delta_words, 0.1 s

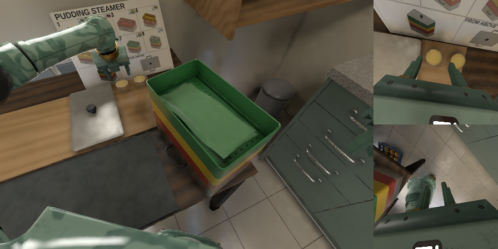R 377 321 161, 0 100 -1, 98 0 -22, 28. L -275 437 557, -12 94 31, 94 1 35, 64. Base. Head 12 55. Camera 1306, 0 82 57, 100 0 0

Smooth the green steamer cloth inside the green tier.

R right 0 L left 6 down 15 away 9 tipaway 0 B500500500 E501500
